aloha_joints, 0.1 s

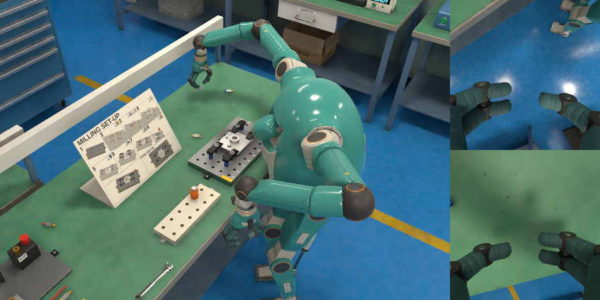R joints 37 96 -52 75 104 -69 -47, 360 -640 67, 2 0 -100, 82 58 2, 30, tips 0 -24 130, 12 23 131, -12 23 131. L joints 78 114 -79 133 -80 73 -127, 278 401 164, 1 0 -100, -95 -30 -1, 30, tips 0 24 130, 12 -23 131, -12 -23 131. Torso joints 488. Base. Camera 430 1265 1311, -8 -75 -66, -100 9 1
[1.369, 1.984, -1.383, 2.320, -1.393, 1.271, -2.208, 0.24, 0.000, 0.024, 0.130, 0.012, -0.023, 0.131, -0.012, -0.023, 0.131, 0.654, 1.673, -0.915, 1.303, 1.820, -1.205, -0.819, 0.24, 0.000, -0.024, 0.130, 0.012, 0.023, 0.131, -0.012, 0.023, 0.131, 0.488, 0.000, 0.000, 0.000]

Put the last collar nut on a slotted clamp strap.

[1.367, 1.981, -1.385, 2.318, -1.394, 1.271, -2.208, 0.24, 0.000, 0.024, 0.130, 0.012, -0.024, 0.131, -0.012, -0.023, 0.131, 0.689, 1.608, -0.959, 1.081, 1.847, -1.226, -1.170, 0.24, 0.000, -0.024, 0.130, 0.012, 0.023, 0.131, -0.012, 0.023, 0.131, 0.489, 0.000, 0.000, 0.000]
